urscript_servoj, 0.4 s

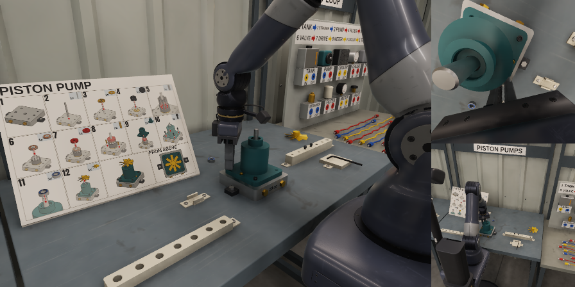R joints -8 34 101 0 45 -30, 451 53 55, 0 0 -100, -61 79 0, 8. Torso joints 524. Base. Camera -19 519 352, 70 -62 -34, -66 -75 1
servoj([-0.1334, 0.5913, 1.7649, 0.0019, 0.7869, -0.5251])
rq_move(236)
set_torso([0.524])
set_base([0.000, 0.000, 0.0000])

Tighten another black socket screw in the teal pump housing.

servoj([-0.1246, 0.5928, 1.7603, 0.0021, 0.7910, 0.1539])
rq_move(255)
set_base([0.000, 0.000, -0.0002])
